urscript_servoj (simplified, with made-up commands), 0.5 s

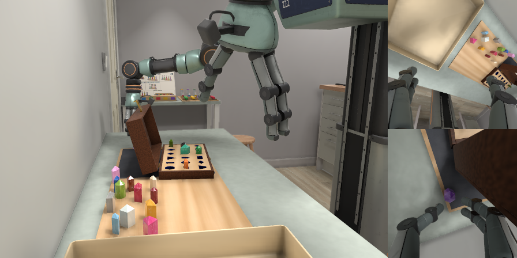R joints 30 31 49 34 -84 -97, 531 -487 81, 3 13 -99, 24 96 14, 32, tips 0 -25 145, 12 24 147, -12 24 147. L joints 0 48 130 68 -107 156, 364 281 279, 0 -26 -97, 50 -84 22, 126, tips 0 75 145, 12 -74 147, -12 -74 147. Torso joints 853. Base. Camera 507 722 348, -17 -96 -21, -98 17 0
right: servoj([0.5246, 0.5335, 0.8468, 0.5983, -1.4660, -1.6885])
right: rq_move(191)
right: set_thumb([0.000, -0.025, 0.145])
right: set_index([0.012, 0.024, 0.147])
right: set_middle([-0.012, 0.024, 0.147])
left: servoj([-0.0018, 0.8308, 2.2669, 1.1917, -1.8678, 2.7314])
left: rq_move(0)
left: set_thumb([0.000, 0.075, 0.145])
left: set_index([0.012, -0.074, 0.147])
left: set_middle([-0.012, -0.074, 0.147])
set_torso([0.853])
set_base([0.000, 0.000, 0.0000])

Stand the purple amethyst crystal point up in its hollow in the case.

right: servoj([0.5201, 0.5191, 0.7834, 0.5937, -1.4038, -1.7168])
right: set_thumb([0.000, -0.025, 0.146])
